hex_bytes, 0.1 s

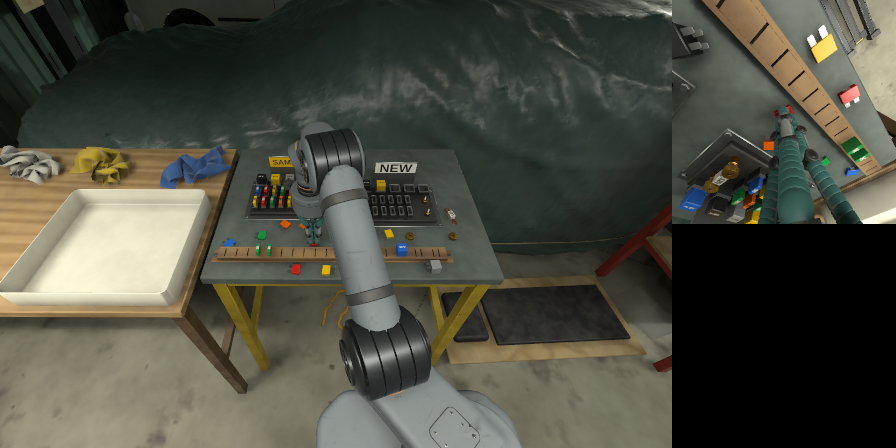R -64 736 589, 0 100 0, 0 0 -100, 6. Base. Head 0 49. Camera 756, 0 75 66, 100 0 0

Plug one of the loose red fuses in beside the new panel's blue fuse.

800800800800800800F01800800800800800
